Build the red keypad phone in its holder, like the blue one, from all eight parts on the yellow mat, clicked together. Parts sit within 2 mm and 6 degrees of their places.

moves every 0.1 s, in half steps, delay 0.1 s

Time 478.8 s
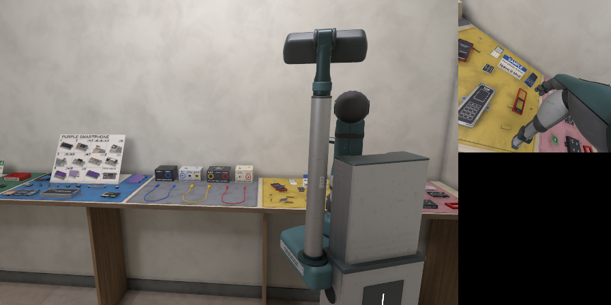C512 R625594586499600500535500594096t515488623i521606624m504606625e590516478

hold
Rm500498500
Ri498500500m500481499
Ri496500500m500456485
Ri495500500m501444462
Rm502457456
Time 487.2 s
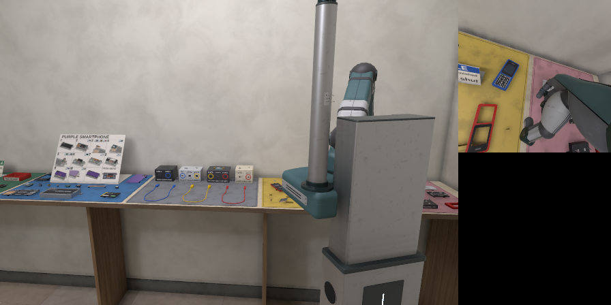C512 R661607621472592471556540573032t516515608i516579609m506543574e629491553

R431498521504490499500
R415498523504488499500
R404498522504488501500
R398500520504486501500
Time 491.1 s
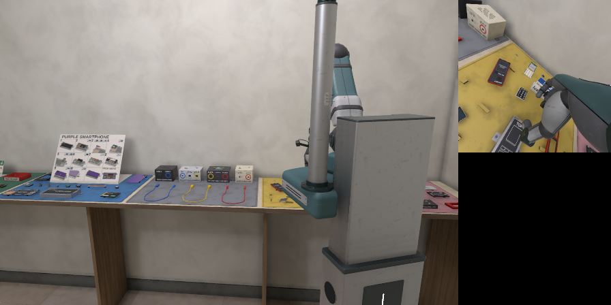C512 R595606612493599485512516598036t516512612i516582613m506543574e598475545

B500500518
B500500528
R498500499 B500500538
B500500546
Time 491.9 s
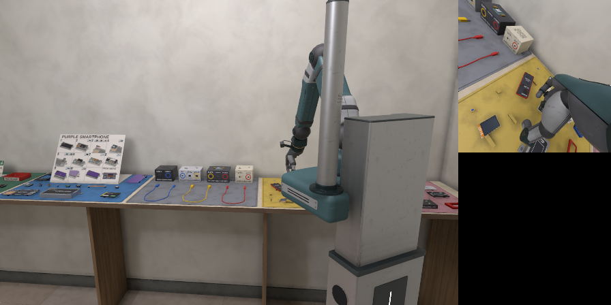C512 R569606608495599483493516598036t515512612i516582613m506543574e585475543

R500500500502500500500 B500500579
B500500582
B500500584
B500500586
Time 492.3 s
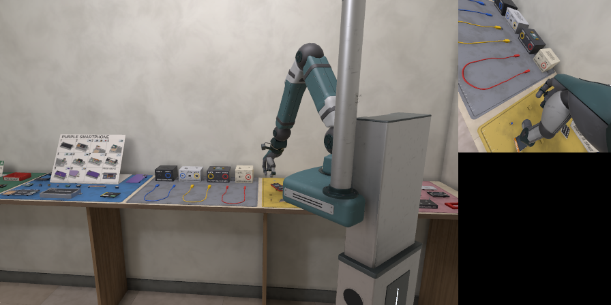C512 R545606600499599483474516595036t516512612i516582613m506543574e571475538

B500500587
B500500586
B500500584
B500500581
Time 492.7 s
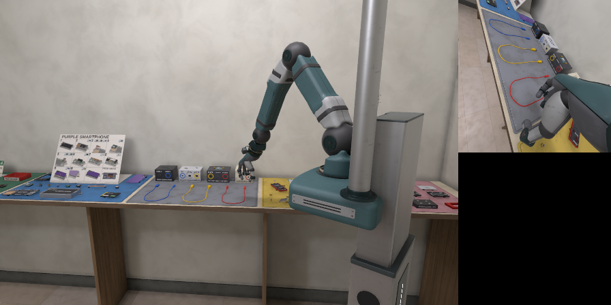C512 R514606581503599484449515585036t516512612i516582613m506543574e558475530

B500500577
B500500572
B500500567
B500500560
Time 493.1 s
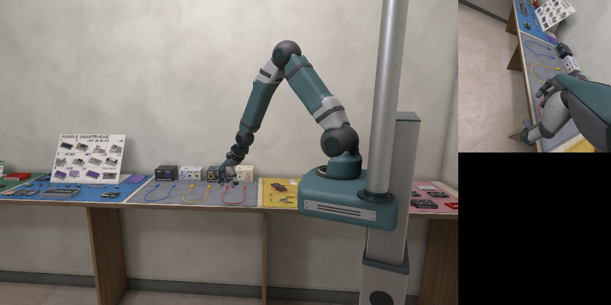C512 R494606559507599485432515572036t516512612i516582613m506543574e548475519

B500500551
B500500543
B500500535
R500500500 B500500525
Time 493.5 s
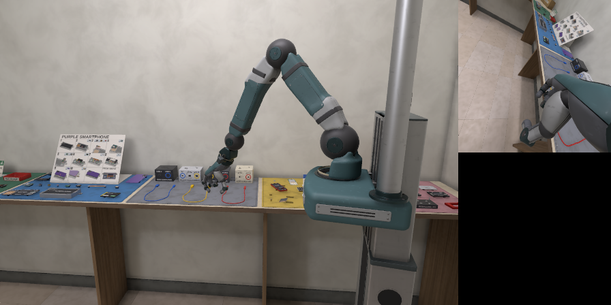C512 R483606542509599486422515560036t516512612i516582613m506543574e542475511

R501500501 B500500515
hold
B503500501
B509500500
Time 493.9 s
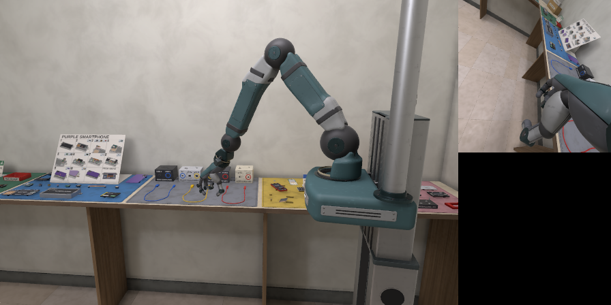C512 R480606536510599487419515556036t516512612i516582613m506543574e541475508

R499500501 B515500500
B521500500
R499500501 B527500500
B533500500
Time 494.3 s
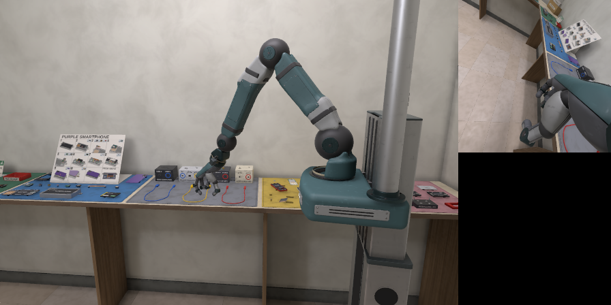C512 R475606538509599487419515556036t516512612i516582613m506543574e536475509

B539500500
B544500500
B549500500
B553500501
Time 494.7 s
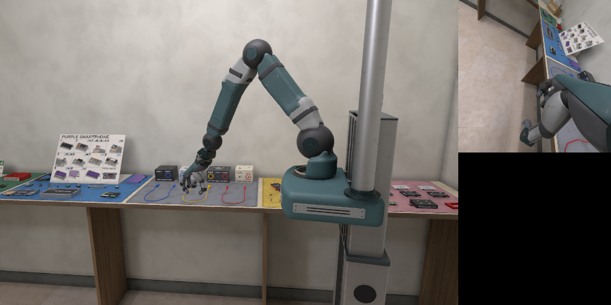C512 R460606541509599487419515556036t516512612i516582613m506543574e521475513

B558500501
B562500501
B566500500
B569500501
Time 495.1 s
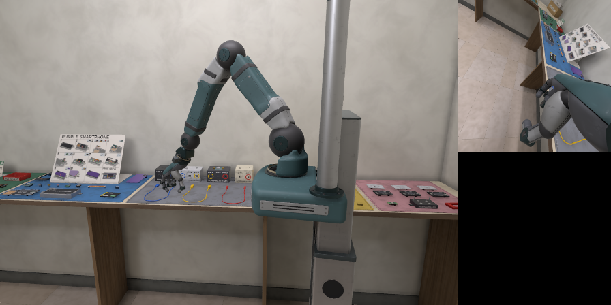C512 R437606547509599487419515556036t516512612i516582613m506543574e498475518

B572500501
B574500501
B576500500
B577500501
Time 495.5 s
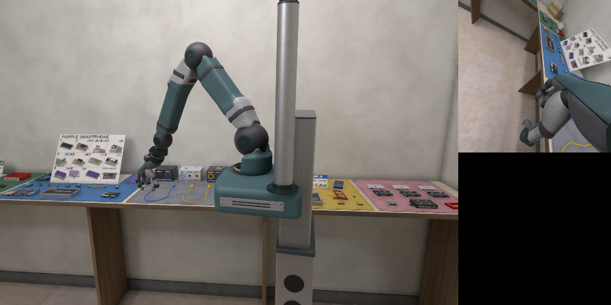C512 R413606553509599487418515556036t516512612i516582613m506543574e469475525

B578500501
B578500501
B578500501
B578500501
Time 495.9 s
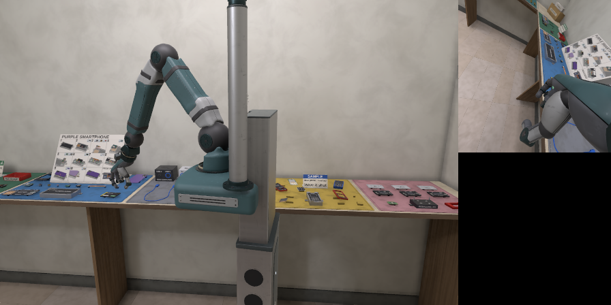C512 R378606561510599487418515556036t516512612i516582613m506543574e439475533

B577500501
B575500500
B573500500
B570500500
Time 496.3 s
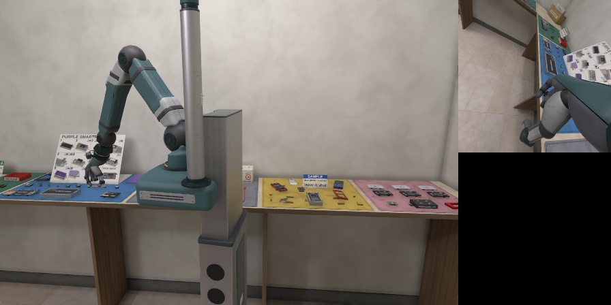C512 R350606567510599487418515555036t516512612i516582613m506543574e408475540

B567500501
B564500501
B560500501
B556500501
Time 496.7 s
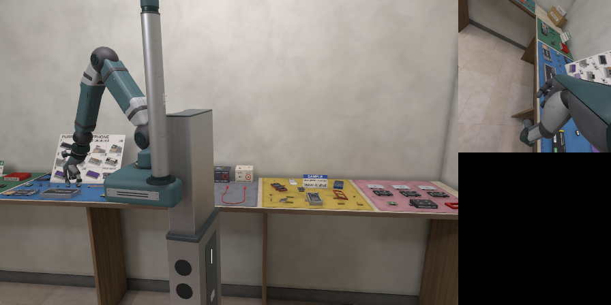C512 R319606575510599487418515555036t516512612i516582613m506543574e380475547

B552500501
B547500500
B541500500
B535500500
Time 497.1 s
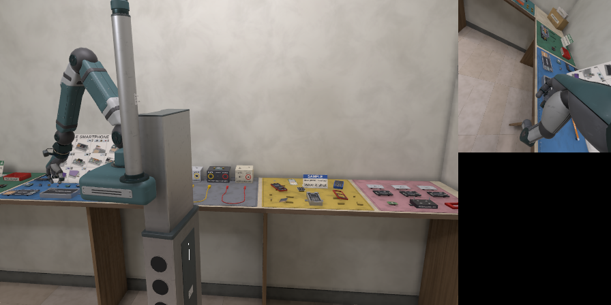C512 R298606580510599487418515555036t516512612i516582613m506543574e359475552

B530500500
B525500500
B519500500
B512500500
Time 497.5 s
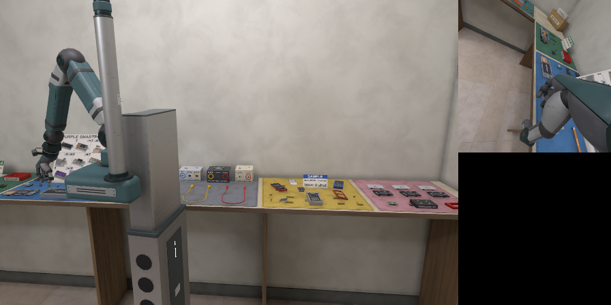C512 R285606583510599487418515555036t516512612i516582613m506543574e346475555

B506500500
hold
hold
hold
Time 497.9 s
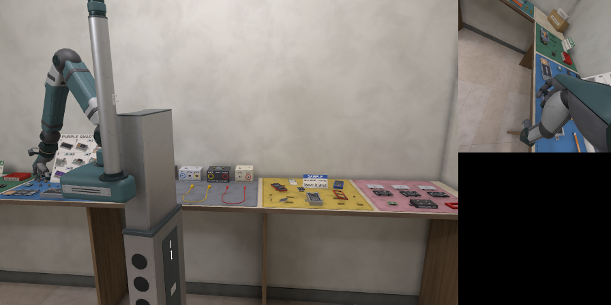C512 R282606583510599487418515555036t516512612i516582613m506543574e343475555

B500500498
B500500494
B500500488
B500500481
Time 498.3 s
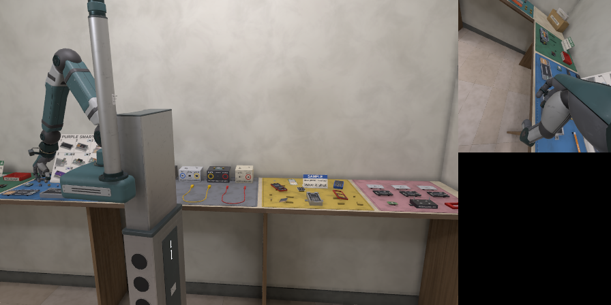C512 R283606584510599487418515556036t516512612i516582613m506543574e343475556

B500500474
R501500501 B500500469
B500500464
B500500458
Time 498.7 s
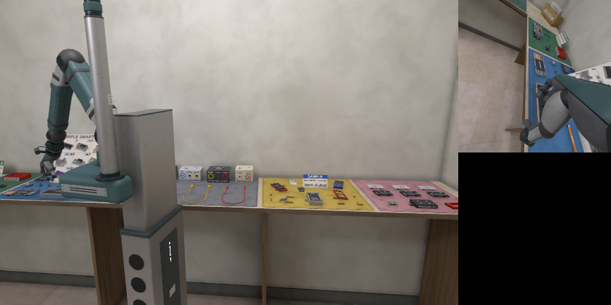C512 R287606592509599486422515561036t516512612i516582613m506543574e345475560

B500500452
B500500447
B500500443
R500500503 B500500438
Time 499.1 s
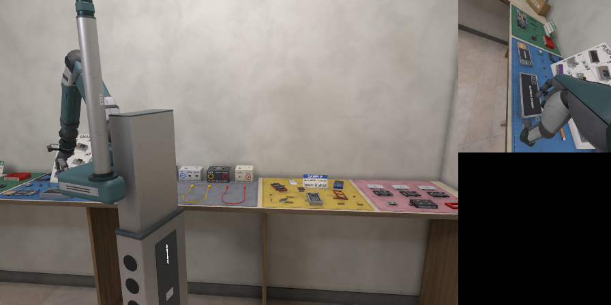C512 R296606607507599485431515571036t516512612i516582613m506543574e350475567

B500500434
B500500429
B500500426
B500500423
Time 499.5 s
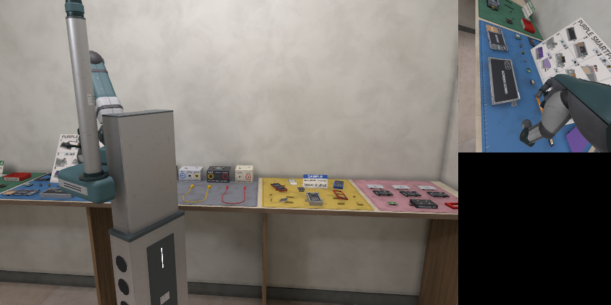C512 R313606625504599484445515582036t516512612i516582613m506543574e358475576

B500500419
B500500417
B500500415
B500500413
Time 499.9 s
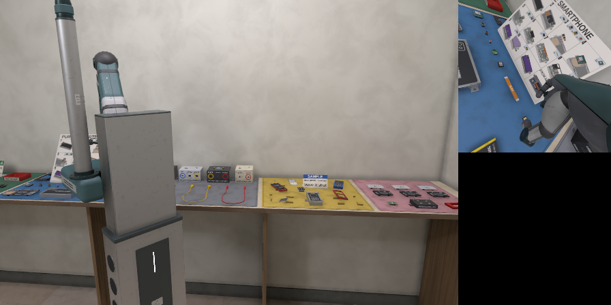C512 R337606643500599484465515593036t516512612i516582613m506543574e370475585

B500500411
R502500500 B500500409
B500500409
B500500408
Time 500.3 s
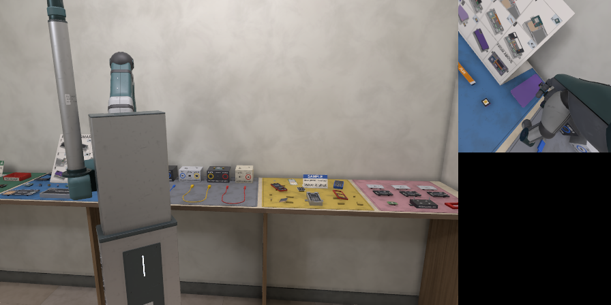C512 R364606655497599484487515598036t516512612i516582613m506543574e386475591

B500500409
B500500410
B500500411
B500500412
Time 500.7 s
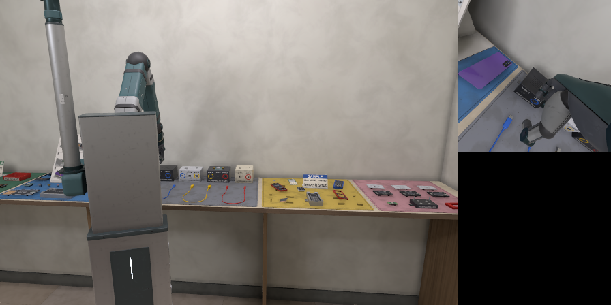C512 R403606660492599486516515598036t516512612i516582613m506543574e403475593

B500500413
B500500416
B500500419
B500500421
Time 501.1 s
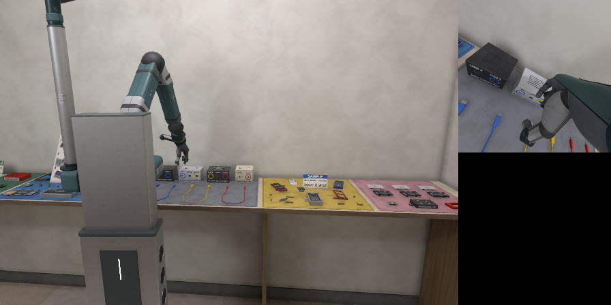C512 R435606656489599488539515591036t516512612i516582613m506543574e419475591

B500500425
B500500429
B500500433
B500500437
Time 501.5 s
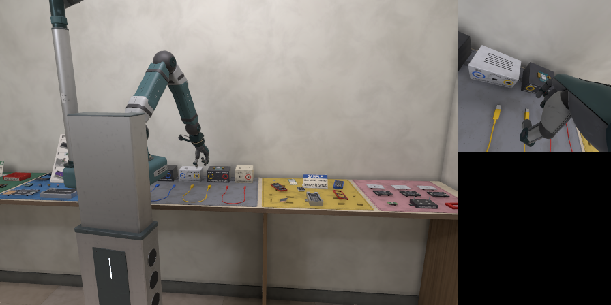C512 R459606647487599490556515581036t516512612i516582613m506543574e432475586

R500500500 B500500442
B500500447
B500500451
B500500457
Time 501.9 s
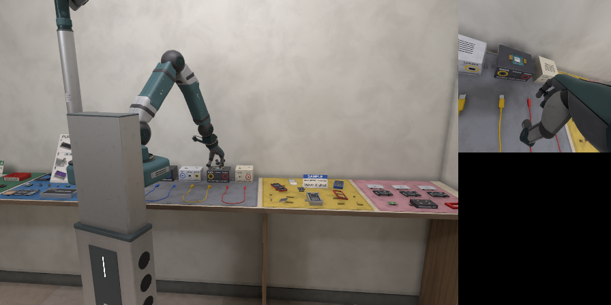C512 R481606634485599493571515569036t516512612i516582613m506543574e441475580

R500500500 B500500462
B500500469
B500500474
R498498499 B500500480
